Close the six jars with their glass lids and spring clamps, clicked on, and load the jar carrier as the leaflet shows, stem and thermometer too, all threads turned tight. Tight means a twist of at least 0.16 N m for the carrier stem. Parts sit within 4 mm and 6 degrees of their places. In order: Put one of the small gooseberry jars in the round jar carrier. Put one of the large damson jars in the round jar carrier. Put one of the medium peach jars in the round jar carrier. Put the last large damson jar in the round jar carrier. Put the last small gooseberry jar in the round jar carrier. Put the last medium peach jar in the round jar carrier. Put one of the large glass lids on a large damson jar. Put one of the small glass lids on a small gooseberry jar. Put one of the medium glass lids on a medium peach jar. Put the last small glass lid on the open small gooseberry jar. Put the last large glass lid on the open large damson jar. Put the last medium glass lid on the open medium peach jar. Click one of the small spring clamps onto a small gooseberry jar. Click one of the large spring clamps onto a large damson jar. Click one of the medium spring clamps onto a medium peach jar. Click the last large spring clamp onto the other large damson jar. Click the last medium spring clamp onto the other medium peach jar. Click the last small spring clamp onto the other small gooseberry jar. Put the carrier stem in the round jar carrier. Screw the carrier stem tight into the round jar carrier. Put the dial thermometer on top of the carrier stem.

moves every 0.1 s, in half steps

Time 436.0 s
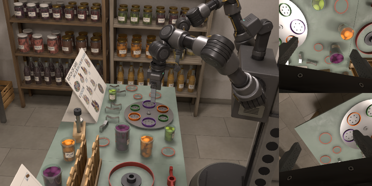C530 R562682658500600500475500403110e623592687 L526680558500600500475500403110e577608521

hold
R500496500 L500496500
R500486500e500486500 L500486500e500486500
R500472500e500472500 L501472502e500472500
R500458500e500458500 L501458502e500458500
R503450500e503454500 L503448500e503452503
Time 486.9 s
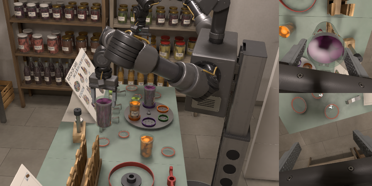C530 R505676695500600500400500508110e564591709 L472676530500600500403500524077e492590474

L578536596e467500581
L577540595499502498500e466504595
L575540596e463516604
L577540598502502499500e466522611
L577540598502502499500e473522619
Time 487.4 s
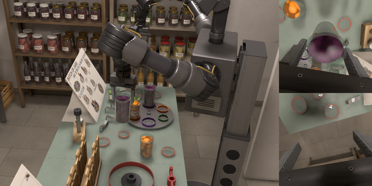C530 R505676695500600500400500508110e564591709 L490686554500600500403500525077e483592498

L577540595e485516627
L577540595502504499500e494522634
L577540595e504524634
L575540593e513528631
L577542592500502500500e520534633
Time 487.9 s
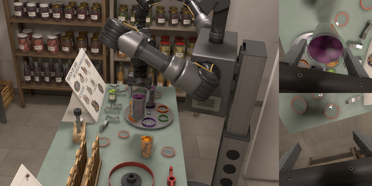C530 R505676695500600500400500508110e564591709 L509697577500600500404500527077e482598531

L572542589500502500500e526540625
L563548575e525544605
L542552551e520544575
L522544526e508538543
L508524509e504522520
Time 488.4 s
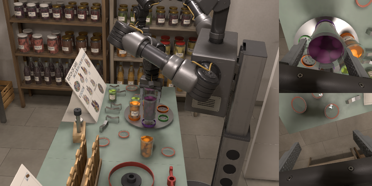C530 R506676695500600500400500508110e564591709 L522710594500600500404500528077e487609554

L503508500e501508507
Le500498500
L500496500
hold
hold
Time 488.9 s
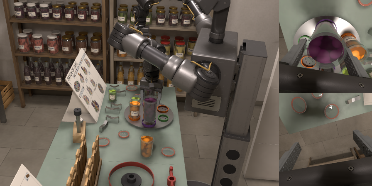C530 R505676695500600500400500508110e564591709 L522712594500600500404500528077e487611555

L498508501
L497520503
L498526501
L500520500
L502518499
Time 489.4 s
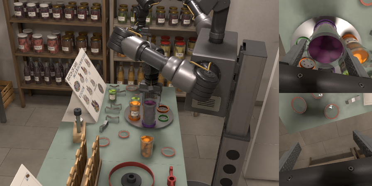C530 R505676695500600500400500508110e564591709 L522717594500600500404500528077e486615556

L502516499
hold
hold
hold
hold
R499500498500500500464 L500506500500502500510
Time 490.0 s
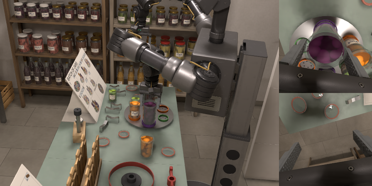C530 R506676695500600500400500508110e564591709 L522719594500600500404500528077e486617557

hold
hold
hold
hold
hold
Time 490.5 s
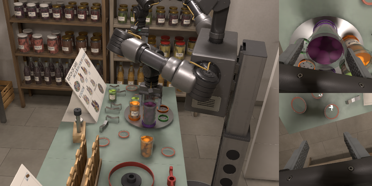C530 R505676695500600500400500508074e564591709 L522719594500600500404500529087e486617557

R495506491500502500500 L500486497
R480524477500508500500 L497462497
R462546459500516500500 L491442489e501448473
R442568436500522500500e421542476 L480434477e497438457
R430584423500526500500e406560470 L464440455e486444432
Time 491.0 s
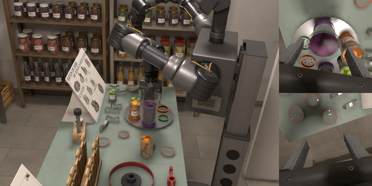C530 R499684688500600500402500518074e554595706 L520710592500600500404500529087e486609552

R423592414500530500500e397568460 L444450429e474456403
R420594413500530500500e398566446 L427460410e468464377
R420596411501530502500 L421464399499498498500e472470363
R421594412501530502500 L418464396e481474358
R423592414500530503500 L418462396e492478359
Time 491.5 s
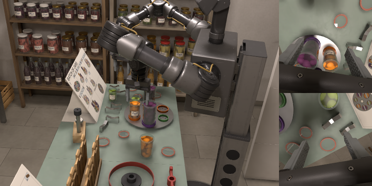C530 R479708666501600500409501542074e529612691 L503699571500600500404500528087e480599522

R432582424500528503500 L418462396e502480358
R445568439500522503500 L420462398e513484365
R462544459500514503500 L421464399e521488374
R480522480500508500500 L420464398e527492381
R493506495 L421462399e532494393
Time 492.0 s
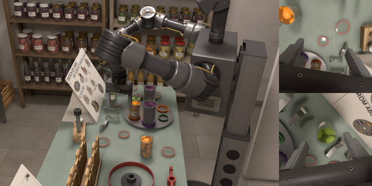C530 R467723653501600500417501556074e517625677 L482690545501600500404501528087e483596488

R500500500 L421462399e534498405
R500500500500500503500 L420464398e534498417
L417464398e533498432
L419464401e529498445
L427466410e524498461
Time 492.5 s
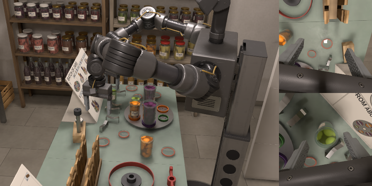C530 R467723653500600500418500557074e517625677 L462680519501600501404501528087e492596467

L439472426e516496476
L454480447
L473488468
hold
hold
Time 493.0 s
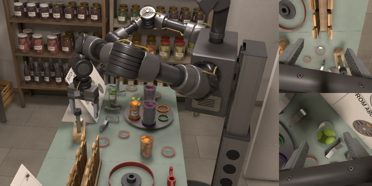C530 R467723653500600500418500557074e517625677 L453676507501600500404501528087e494595464

hold
hold
hold
R505516506
R508532512
